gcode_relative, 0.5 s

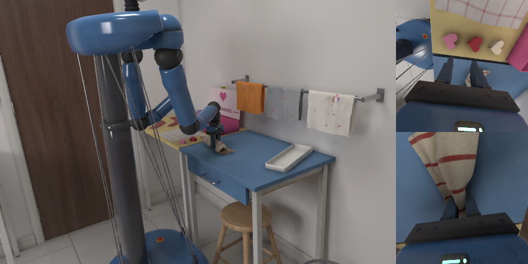R 459 47 809, 0 0 -100, -99 10 0, 20. L 389 236 897, 9 0 -100, 100 0 9, 40. Base. Camera -519 -1444 1431, 48 83 -29, 85 -52 -7

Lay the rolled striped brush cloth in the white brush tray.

T1 G91 G1 X0.5 Y0.6 Z9.3 A0.0 B0.0 C0.0 S12.9
